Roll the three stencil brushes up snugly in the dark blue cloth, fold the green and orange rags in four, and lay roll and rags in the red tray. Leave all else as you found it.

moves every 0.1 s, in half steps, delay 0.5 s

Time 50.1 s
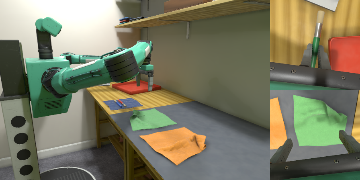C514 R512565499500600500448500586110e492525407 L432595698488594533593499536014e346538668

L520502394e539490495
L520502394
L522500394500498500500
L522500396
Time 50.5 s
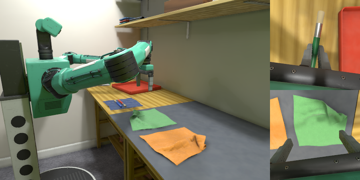C514 R512564499500600500448500586110e492525407 L438595673488594532593500537014e354536668

L522500396
L520500396e560494482
L520500394e563492478
L522500394e566492473
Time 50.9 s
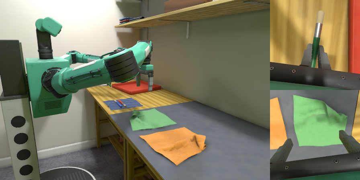C514 R512565499500600500448500586110e492524407 L442595650488594532593500537014e366533666

L522502396500498502500
L522502396
L520502396
L520506396
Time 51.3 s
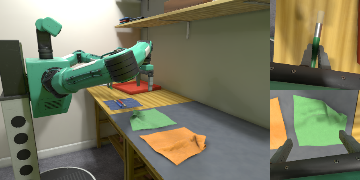C514 R512564499500600500448500586110e492524407 L447595628488594532593500537014e382531661

L519520402e562506458
L519534412500498500500
L513540433
L508538455498498498500
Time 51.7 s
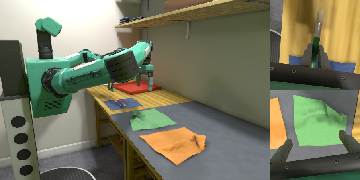C514 R512565499500600500448500586110e492524407 L452595608486594532592500538014e396530654

L504522478
L501508492500500500500
hold
hold
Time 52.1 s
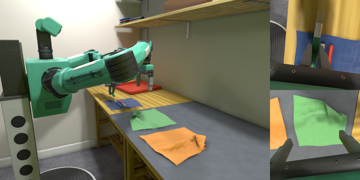C514 R512564499500600500448500586110e492524407 L457600585486594532592501539014e415533641

hold
hold
L500500500
hold
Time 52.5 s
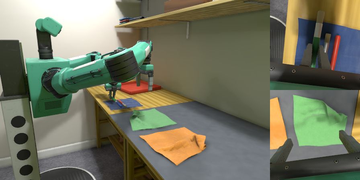C514 R512564499500600500448500586110e492524407 L457604581486594531592500539014e418535639

hold
hold
L508512479
L517524458
L520532455
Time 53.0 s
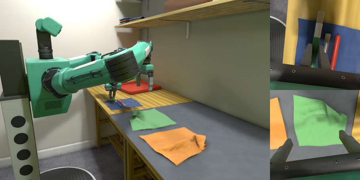C514 R512564499500600500448500586110e492524407 L457604581486594531592500539014e417535640

L517536462
L508534477
L502530490500500498510
L500518498500500498506
L500506498500500500500
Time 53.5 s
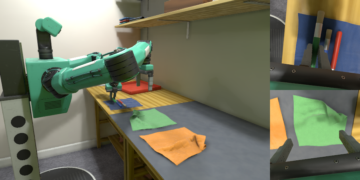C514 R512565499500600500448500586110e492524407 L460607576486594532592500539014e423538635

hold
hold
hold
L502486490489500496500e477494527
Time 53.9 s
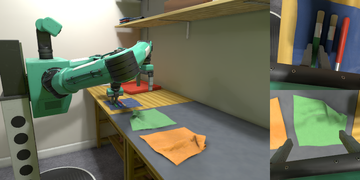C514 R512564499500600500448500586110e492524407 L462613572487594532592500539023e425541632

R498504500500502500495 L505466485477500490500e462490542
R486512512500514500500 L500462488477500490500e460490542
R472522524500524500493 L495472495485500493503
R466528531500532500500 L494486501490500496500
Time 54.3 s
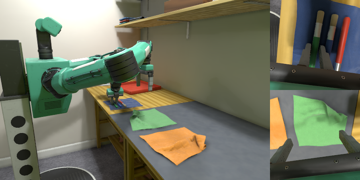C514 R512565499500600500448500586110e492524407 L462613572487594532592500540020e425541632

R466530533500536500493 L491496505494500499500
R464532534502536500500e517476543 L489500506496500499500
R462532534502536500494 L489500506496500497503
R462530534500536500500 L489500504496500497500
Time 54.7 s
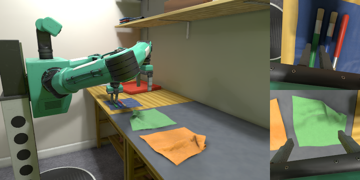C514 R511565500500600500452500588105e492524408 L462608570492598520592500540020e421539637

R464530534500536500493 L491500507
R463532536502536500500 L491500507496500499500
R464532534502536498494 L489500506496500499503
R464530534500536498500e518478562 L488500508496500499500
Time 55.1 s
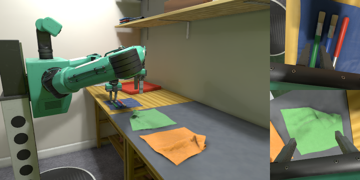C514 R504572508500600500476500597092e495522413 L460606572493599515592500540023e417539641

R462530534500536500494e517476566 L491500507
R461532536502536500500e517480568 L491500507498500498500
R464532534502536500493e516482570 L489500504496500497503
R464532534502536500500 L489498506
